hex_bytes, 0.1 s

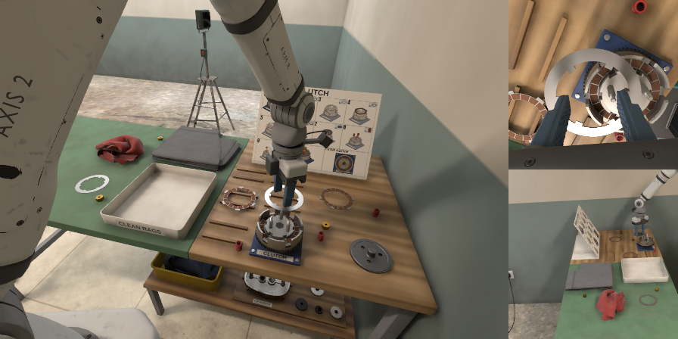R 82 390 461, 1 100 1, 31 1 -95, 47. Base. Camera 1333, 2 57 82, 100 -3 0

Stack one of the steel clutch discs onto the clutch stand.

7AF8968178008008148A9800800800
